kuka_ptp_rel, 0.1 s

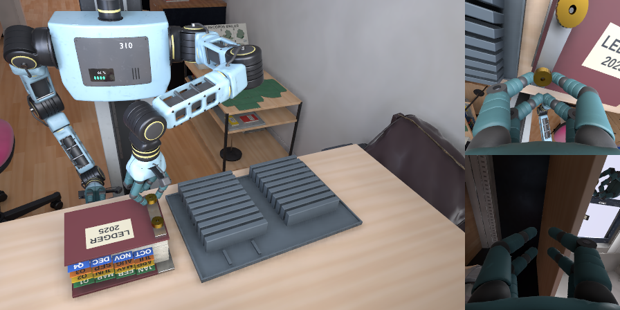R joints -34 8 -30 70 20 67 -30, 267 -111 622, 98 15 13, -15 12 98, 16, tips 19 -16 131, 19 17 131, -19 16 131, -19 -16 131. L joints 97 24 -102 88 -75 82 -3, 466 56 856, -13 -6 -99, 43 -90 0, 20, tips 19 19 130, 19 -18 131, -19 -5 128, -19 7 128. Torso joints 601. Base. Camera 1111 73 1438, -77 23 -59, 25 97 6

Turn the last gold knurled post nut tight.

R: GRIP(16.7)
L: PTP_REL {A1 -0.25, A2 -0.40, A3 0.29, A4 -0.31, A5 -0.78, A6 1.53, A7 -10.64}
L: GRIP(5.6)
